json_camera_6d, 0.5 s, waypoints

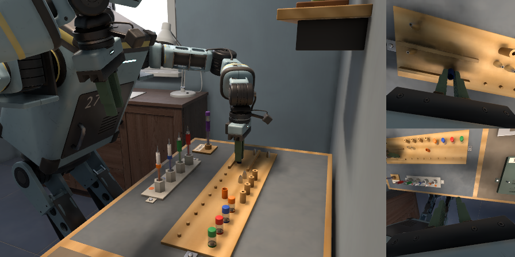R -157 -46 607, 12 86 50, -15 51 -84, 26. L 153 92 1006, 2 95 30, -40 28 -87, 15. Base. Camera 414, -2 -95 -30
{"right": {"position": [-0.157, -0.046, 0.607], "rotation": [0.981, -0.028, -0.191, -0.149, 0.515, -0.844], "gripper": 0.026}, "left": {"position": [0.153, 0.092, 1.006], "rotation": [0.915, 0.102, -0.391, -0.404, 0.279, -0.871], "gripper": 0.015}, "base": [0.000, 0.000, 0.000]}

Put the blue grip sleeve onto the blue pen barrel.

{"right": {"position": [-0.157, -0.046, 0.607], "rotation": [0.981, -0.028, -0.191, -0.149, 0.515, -0.844], "gripper": 0.026}, "left": {"position": [0.094, -0.007, 0.945], "rotation": [0.915, 0.099, -0.390, -0.402, 0.278, -0.872], "gripper": 0.009}, "base": [0.000, 0.000, 0.000]}
